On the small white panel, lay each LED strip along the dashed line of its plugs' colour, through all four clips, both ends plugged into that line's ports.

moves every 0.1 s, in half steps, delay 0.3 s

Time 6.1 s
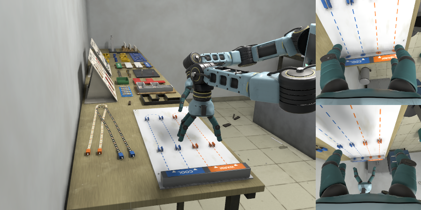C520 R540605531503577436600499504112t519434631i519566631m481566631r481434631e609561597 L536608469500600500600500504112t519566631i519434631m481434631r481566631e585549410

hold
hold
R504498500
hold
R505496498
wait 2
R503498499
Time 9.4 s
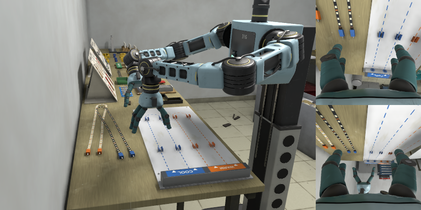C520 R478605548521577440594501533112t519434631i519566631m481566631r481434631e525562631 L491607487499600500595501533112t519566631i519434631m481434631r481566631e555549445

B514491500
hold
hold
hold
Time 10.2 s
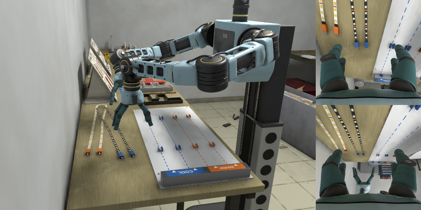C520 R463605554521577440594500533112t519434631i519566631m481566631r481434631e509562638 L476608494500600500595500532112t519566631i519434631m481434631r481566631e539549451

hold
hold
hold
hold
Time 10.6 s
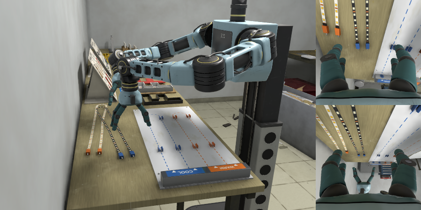C520 R461606555521577439595500533112t519434631i519566631m481566631r481434631e509562638 L475608494500600500595500532112t519566631i519434631m481434631r481566631e538549451

hold
hold
R503498499t500508500i500492500m500492500r500508500 L503516499t500492500i500508500m500508500r500492500
R499498497t500512500i500488500m500488500r500512500 L499534497t500488500i500512500m500512500r500488500
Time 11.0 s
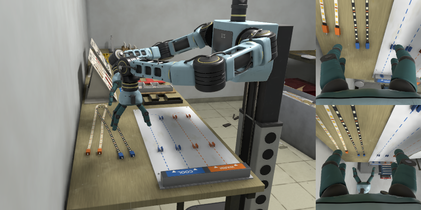C520 R461606555521577439594500533112t519434631i519566631m481566631r481434631e509562638 L474608494500600500595500532112t519566631i519434631m481434631r481566631e538549451

R493498497t500511500i500489500m500489500r500511500 L494560498t500489500i500512500m500512500r500488500
R491500496t500511499i500489499m500489499r500511499 L493576497t500489500i500511500m500511500r500489500
R493500497t500511500i500489500m500489500r500511500 L495574496t500489500i500511500m500511500r500489500
R495498496t500511500i500489500m500489500r500511500 L497562497499498502500t500489500i500511500m500511500r500489500
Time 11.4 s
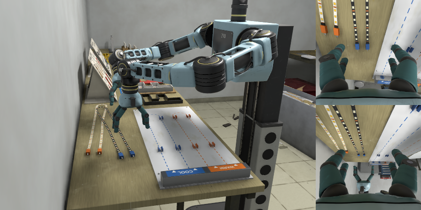C520 R461606555521577439594500533098t519443631i519558632m481558632r481442632e509562638 L474611494500600500595500532098t519557631i519442631m481442631r481558632e538550452

R499498497t500512500i500488500m500488500r500512500 L501538498t500489500i500511500m500511500r500489500
Rt500503500i500495500m500495500r500505500 Lt500489500i500511500m500511500r500489500
Rt500514499i500478498m500478498r500522498 Lt500489500i500511500m500511500r500489500
Rt500503500i500496500m500496500r500504500 L502502501t500488500i500511500m500511500r500489500
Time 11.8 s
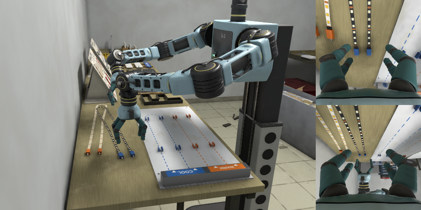C520 R459606554521577439594500533073t519456631i519545631m481545631r481455631e508562636 L473623493500600500594500533073t519544631i519455631m481455631r481545631e538555454

Rt500517497i500477496m500477496r500523496 Lt500488500i500512500m500512500r500488500
Rt500496500i500505500m500505500r500495500 Lt500494500i500511500m500511500r500489500
Lt500496500i500506500m500506500r500494500
Lt500497499i500503499m500503499r500497499
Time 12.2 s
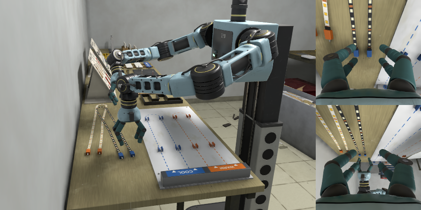C520 R459606554521577439594500533049t519466631i519532631m481532631r481468631e508562636 L473624493500600500594500533047t519530632i519467632m481467632r481533632e538556454

Lt500498499i500502499m500502499r500498499
Rt500499500 Lt500499500
L504510500i500501500m500501500r500499500
Ri500501500m500501500r500499500 L506526500
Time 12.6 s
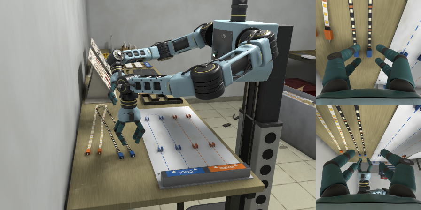C520 R459606554521577439594500533056t519463631i519535631m481535631r481465631e508562636 L473624493500600500594500533033t519524631i519475631m481475631r481525631e538556454

L506540500503500499500
L506548500
L506546500
L504540500
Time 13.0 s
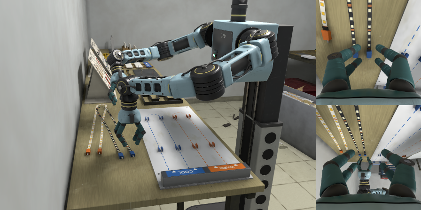C520 R459606554521577439594500533057t519463631i519536631m481536631r481464631e508562636 L473627493500600500594500533031t519523631i519476631m481476631r481524631e538557455

L504526501
hold
L502506501
Lt500496500i500503500m500503500r500497500
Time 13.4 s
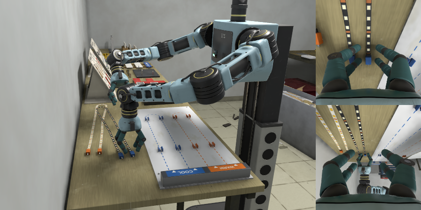C520 R459606554521577439594500533058t519463631i519537631m481537631r481463631e508562636 L474634493501600501594499533031t519523631i519476631m481476631r481524631e538560456

Lt500487500i500512500m500512500r500488500
hold
Lt500494500i500510500m500510500r500490500
Lt500497500
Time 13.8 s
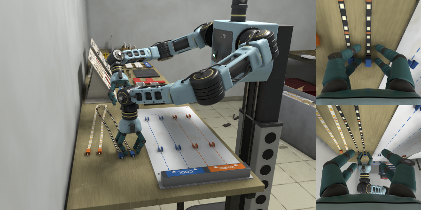C520 R459606554521577439594500533058t519463631i519537631m481537631r481463631e508562636 L474636494500600501594499533028t519521631i519477631m481477631r481523631e538561457

Lt500496498i500505498m500506498r500494498
Lt500490495i500512494m500514493r500485493
Lt500499500i500501500m500504499r500496499
Lt500503502i500498502m500505500r500496500
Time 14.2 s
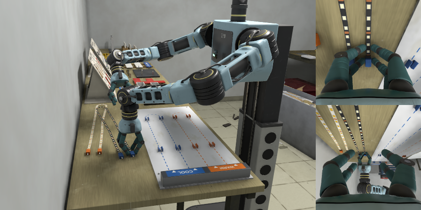C520 R459606554521577439594500533058t519463631i519537631m481537631r481463631e508562636 L474635494500600501594500533007t519512631i519488631m481485632r481514632e538561457

Lt500501501i500500501m500506498r500494498
Lt500502500i500498501m500504499r500496499
Lm500505499
Lt500502501r500495499
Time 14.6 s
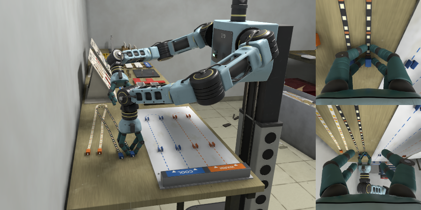C520 R459606554521577439594500533058t519463631i519537631m481537631r481463631e508562636 L473635494500600501594500533003t519509631i519490630m481486632r481514632e538561457

L502492501t500496501i500504501m500503499r500497499
L502478501i500504500m500502499r500497499e494486498
R504500495 L503458503t500494500i500505500
R508504480 L505434510t500496498i500506498m500510497r500490497
R512512458498498499500 L505412521500498500500t500484491i500524486m500529486r500472486
R520518433 L504396534t500474482i500538471m500542471r500458471
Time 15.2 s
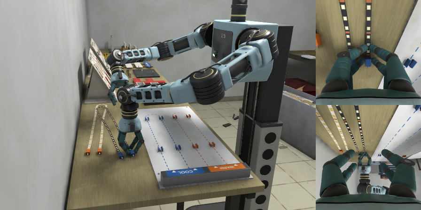C520 R459606554521577439594500533058t519463631i519537631m481537631r481463631e508562636 L473634494500600501594500533000t519507632i519492631m481485632r481514632e538560456

R523524413496500499500 L505386543t500470478i500542463m500546463r500454463
R527528403 L505384549t500471479i500541464
R527526403496500500500t500505500i500495500m500495500r500505500 L506384550t500473481i500540465m500545464e475454516
R527526410 L505390547e476454518
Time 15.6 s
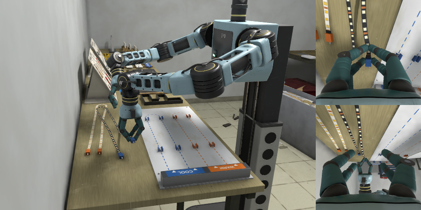C520 R461608547522576439594500534058t519463631i519537631m481537631r481463631e507563632 L474620497500600501594500534000t519504630i519494631m481487632r481513632e538555454

R523522419t500505500i500495500m500495500r500505500 L505404543e478458519
R518516436497500501500t500505500i500495500m500495500r500505500 L504424534
R513512456t500505500i500495500m500495500r500505500 L503446525
R509506476t500505500i500495500m500495500r500505500 L503468514
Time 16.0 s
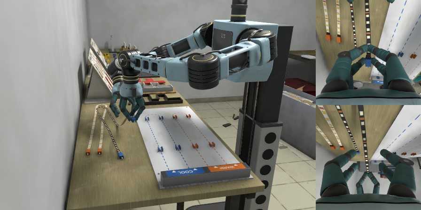C520 R465612531523575438594500534050t519467631i519533631m481533631r481467631e505566623 L474602505500600501594500534000t519504629i519494631m481488632r481513632e535548456

Rt500505500i500495500m500495500r500505500
Rt500505500i500495500m500495500r500505500
Rt500505500i500495500m500495500r500505500
Rt500505500i500495500m500495500r500505500
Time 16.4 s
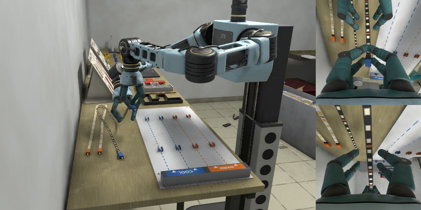C520 R467614524523574437594500534040t519472631i519528631m481528631r481472631e505567616 L475594509500600501594500534000t519503629i519494631m481488632r481513632e532544458

Rt500505500i500495500m500495500r500505500
Rt500505500i500495500m500495500r500505500
Rt500505500i500495500m500495500r500505500
Rt500505500i500495500m500495500r500505500
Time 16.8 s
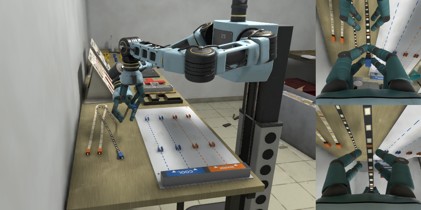C520 R467614524522574437594500534028t519479631i519523631m481523631r481477631e505567616 L475593509500600501594499534000t519503629i519494631m481488632r481513632e532544458

Rt500505500i500495500m500495500r500505500
Rt500505500i500495500m500495500r500505500
R502496505500498500500t500505500i500495500m500495500r500505500 L511504494
R506494513502496501500t500505500i500495500m500495500r500505500 L521512485500502500500
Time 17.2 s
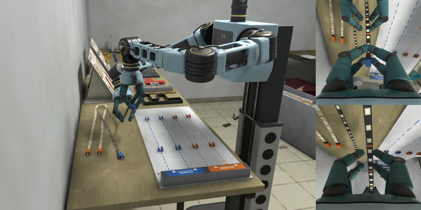C520 R467614524522574437594500534016t519485631i519517631m481517631r481483631e505567616 L475593509500600501594499534000t519503629i519494631m481488632r481513632e532544458

R508490524506492502500t500505500i500495500m500495500r500505500 L540524468500504500500
R511486537507488505500t500505500i500495500m500495500r500505500 L557536453500506500500
R513480548509484505500t500504500i500495500m500495500r500505500 L573546440500506500500
R516478558510480506500t500505500i500495500m500495500r500505500 L585554430500508500500
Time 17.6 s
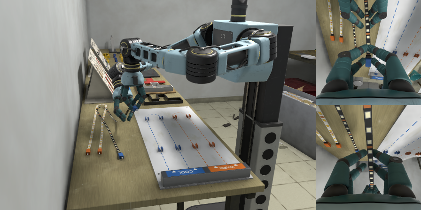C520 R467614525523575438594500535005t519491631i519511631m481511631r481489631e505567617 L476594507500600501594500533000t519503629i519494631m481488632r481513632e533544457

R517476560511478504500t500505500i500495500m500495500r500505500 L591558426500508500500
R517476562511478504500t500506500i500494500m500494500r500505500 L594560423499508497500
R516476564511478504500t500505499i500492499m500493499r500506499 L597560422499508497500
R516478564510478506500t500507497i500490496m500491496r500509496 L597560422499510497500
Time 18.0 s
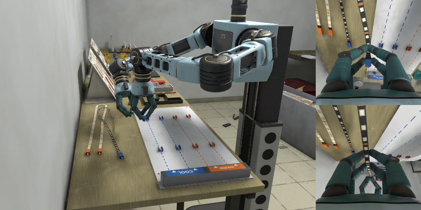C520 R469611533526578444590501543000t519495632i519508632m481507632r481493631e505565622 L487602498499600501595500530000t519503629i519494631m481488632r481513632e542548447

R516478564512478507500t500518490i500474485m500476486r500525486 L596560424501510498500e601494449
R517478562512478507500t500527481i500461470m500463471r500538471 L594560425501508498500
R518484554511480504500t500532475i500454459m500457460r500544460 L590560430500508500500
R518494541509482504500 L585562436
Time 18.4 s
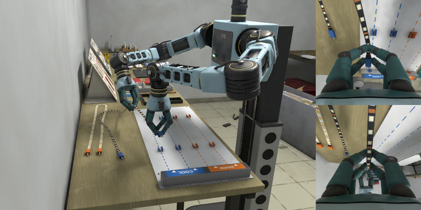C520 R471608543529583452585501553000t519496633i519508633m481506632r481494632e505562628 L502612485499600500597500525000t519503629i519494631m481488632r481513632e558550436

R518506524506484502500t500531477 L576562448498504499500
R520518510504488501500 L567562460
R518524498502492501500 L556556472
R516524491500494500500 L545548479
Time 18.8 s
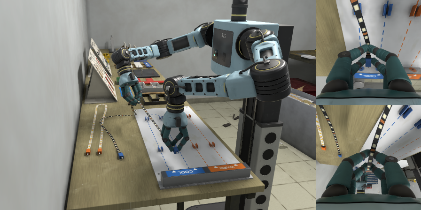C520 R474606551531586460578501562000t519499631i519507633m481504632r481495632e505559632 L516622474499600501598501521000t519503629i519494631m481488632r481513632e574548429

R512518492500496500500 L531534486
R508510497
hold
L504502501
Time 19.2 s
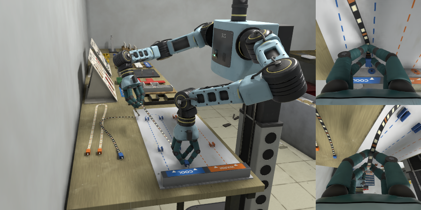C520 R476610551533587462575500566000t519499631i519507633m481504632r481495632e506560632 L525631469500600500598500521000t519503629i519494631m481488632r481513632e582548427

hold
hold
hold
hold
R501500503
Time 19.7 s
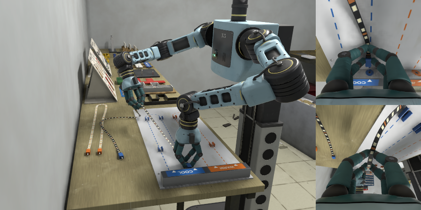C520 R477611550533587463575500566000t519499631i519507633m481504632r481495632e506561632 L526633468500600500598500521000t519503629i519494631m481488632r481513632e584548427

L501498503
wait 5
L507500494
L512498485500498500500
L515498478
L512498475
L510498474
L508500473
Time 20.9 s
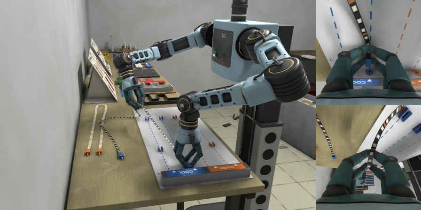C520 R477611550533587463575500566000t519499631i519507633m481504632r481495632e506561632 L526633467500600500598500521000t519503629i519494631m481488632r481513632e584547427

L508500475
L508500475
L507500477
R503498499
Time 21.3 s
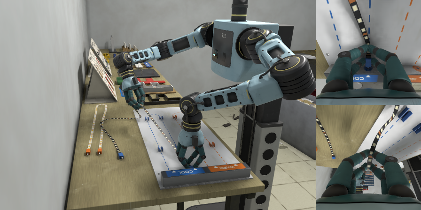C520 R477611550533587463575500566000t519499631i519507633m481504632r481495632e506561632 L528633463500600501598500521000t519503629i519494631m481488632r481513632e587545427

hold
hold
hold
hold
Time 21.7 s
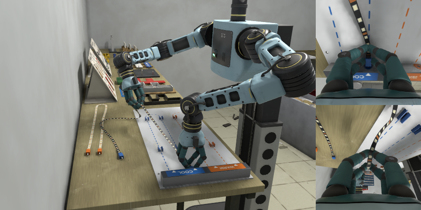C520 R477611551533587462575500566000t519499631i519507633m481504632r481495632e506561632 L528632462500600501598500521000t519503629i519494631m481488632r481513632e589545427

L501500498
L500500506
L499500508
hold
